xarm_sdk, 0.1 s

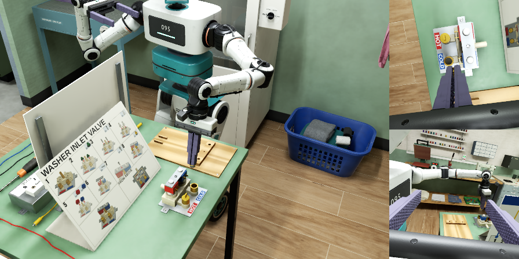R 306 -82 429, -2 99 -12, 100 3 3, 128. L 557 458 132, 19 3 -98, 18 -98 0, 3. Base. Camera 1347 1070 992, -64 -49 -59, -61 79 0
right.set_servo_cartesian([306.3, -82.1, 429.2, 164.1, -82.9, 107.4])
right.set_gripper_position(850)
left.set_servo_cartesian([556.8, 458.1, 132.4, 179.8, -10.9, 10.5])
left.set_gripper_position(18)
base.move(0.0, 0.0, 0.0)

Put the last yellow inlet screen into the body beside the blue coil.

right.set_servo_cartesian([306.1, -81.9, 429.3, 164.1, -82.9, 107.5])
left.set_servo_cartesian([571.8, 474.6, 115.4, 180.2, -11.5, 10.5])
left.set_gripper_position(0)
base.move(-0.2, 0.0, 0.0)
